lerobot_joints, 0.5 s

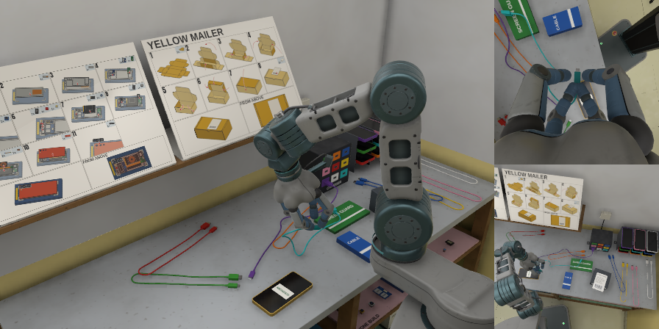R joints 20 -36 2 126 34 67 -112, 438 -95 169, -23 -30 -93, -18 95 -26, 16, tips 0 -27 157, 26 0 157, 0 9 157, -8 0 157. Torso joints 578. Base. Camera 37 814 854, 48 -74 -47, -85 -53 -1
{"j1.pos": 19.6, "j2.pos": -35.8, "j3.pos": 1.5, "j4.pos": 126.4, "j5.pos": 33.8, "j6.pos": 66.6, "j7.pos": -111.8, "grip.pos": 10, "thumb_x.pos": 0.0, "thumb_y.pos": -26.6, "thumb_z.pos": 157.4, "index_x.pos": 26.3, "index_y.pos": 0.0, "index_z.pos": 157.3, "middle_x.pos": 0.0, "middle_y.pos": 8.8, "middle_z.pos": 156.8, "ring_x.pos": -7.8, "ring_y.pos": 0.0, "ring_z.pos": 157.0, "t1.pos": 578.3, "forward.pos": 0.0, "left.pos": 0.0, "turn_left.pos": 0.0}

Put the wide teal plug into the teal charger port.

{"j1.pos": 18.7, "j2.pos": -40.2, "j3.pos": 13.2, "j4.pos": 124.2, "j5.pos": 39.7, "j6.pos": 54.6, "j7.pos": -127.1, "grip.pos": 1, "thumb_x.pos": 0.0, "thumb_y.pos": -26.6, "thumb_z.pos": 157.4, "index_x.pos": 26.8, "index_y.pos": 0.0, "index_z.pos": 157.3, "middle_x.pos": 0.0, "middle_y.pos": 0.6, "middle_z.pos": 152.4, "ring_x.pos": -0.3, "ring_y.pos": 0.0, "ring_z.pos": 153.1, "t1.pos": 578.3, "forward.pos": 0.1, "left.pos": 0.0, "turn_left.pos": 0.0}
